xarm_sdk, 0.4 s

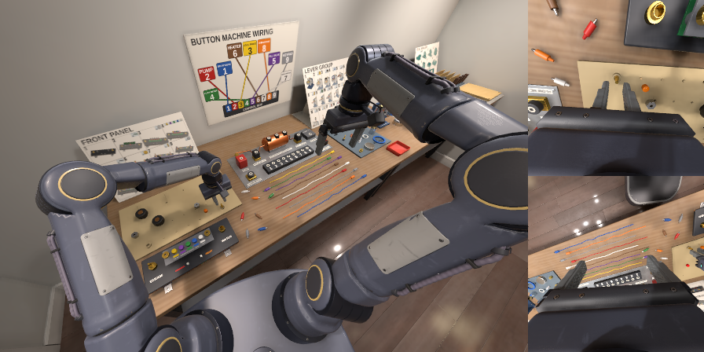R 381 -367 355, 0 0 -100, 0 100 0, 110. L 500 24 67, 0 0 -100, -24 97 0, 24. Base. Camera 47 -25 705, 62 -20 -76, -31 -95 0
right.set_servo_cartesian([380.6, -367.0, 355.0, 179.9, -0.1, 180.0])
right.set_gripper_position(850)
left.set_servo_cartesian([500.1, 24.4, 67.1, 179.9, -0.2, -166.2])
left.set_gripper_position(189)
base.move(0.0, 0.0, 0.0)

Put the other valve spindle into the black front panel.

right.set_servo_cartesian([380.6, -367.0, 355.1, 179.9, -0.1, 180.0])
left.set_servo_cartesian([499.6, 25.1, 63.3, 180.1, 0.0, -166.2])
base.move(-0.1, -0.2, 0.0)
